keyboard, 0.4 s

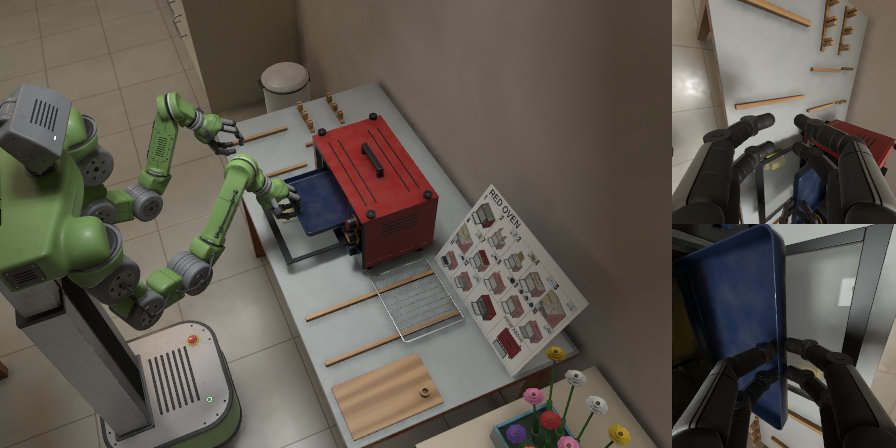R -188 1320 1162, 46 86 22, -79 51 -34, 0, tips 19 -6 146, 18 7 145, -18 7 145, -18 -7 146. L -382 1265 1397, 57 79 23, 73 -62 30, 20, tips 18 18 146, 18 -18 146, -18 -18 146, -18 18 146. Base. Camera 1442, -3 77 64, 100 5 0

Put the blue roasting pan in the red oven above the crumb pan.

R> d69 f2 w28 index 0 1 1 middle 0 0 1 ring 0 0 -1
